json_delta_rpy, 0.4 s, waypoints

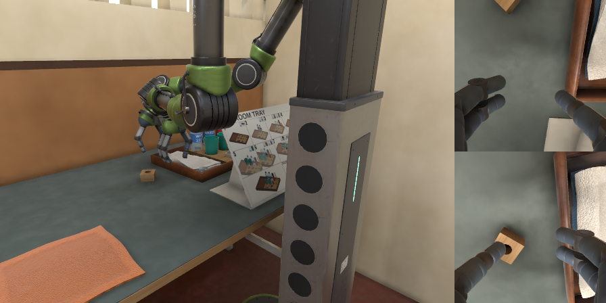R 576 44 108, 0 2 -100, -9 -100 -2, 55, tips 0 -36 145, 12 36 146, -12 36 146. L 408 62 111, 1 1 -100, -9 -100 -1, 54, tips 0 36 146, 12 -35 147, -12 -35 147. Base. Camera -375 678 448, 63 -71 -31, -75 -66 0

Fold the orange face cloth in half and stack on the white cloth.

{"right": {"position": {"x": -2.3, "y": 8.6, "z": 3.1}, "rotation": {"roll": -1.1, "pitch": 0.1, "yaw": -0.5}, "thumb": {"thumb_x": 0.0, "thumb_y": -0.3, "thumb_z": 0.0}, "index": {"index_x": 0.0, "index_y": 0.1, "index_z": -0.2}, "middle": {"middle_x": 0.0, "middle_y": 0.0, "middle_z": -0.1}}, "left": {"position": {"x": -2.0, "y": 6.2, "z": 2.2}, "rotation": {"roll": -0.4, "pitch": 0.5, "yaw": -0.5}, "thumb": {"thumb_x": 0.0, "thumb_y": 0.3, "thumb_z": 0.0}, "index": {"index_x": 0.0, "index_y": -0.3, "index_z": 0.0}, "middle": {"middle_x": 0.0, "middle_y": -0.3, "middle_z": 0.0}}, "base": {"forward": 0.1, "left": 0.0, "turn_left": 0.0}}
